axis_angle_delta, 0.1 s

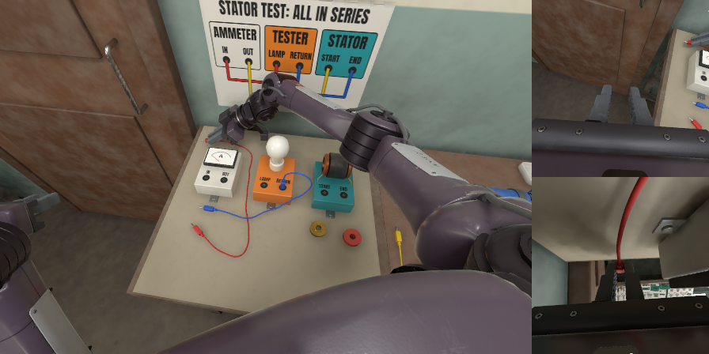R 702 -69 35, 29 73 -61, -93 37 0, 11. L 484 270 205, 74 -20 -64, -26 -97 1, 24. Base. Head -21 54. Camera 125 -26 597, 54 -21 -81, -36 -93 0

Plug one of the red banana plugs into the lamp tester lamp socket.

right position: -0.6 -0.5 3.2; rotation: -0.36 -0.90 0.25 2.0; gripper: 0.0
left position: 0.0 0.0 0.0
base: 0.0 0.0 0.0
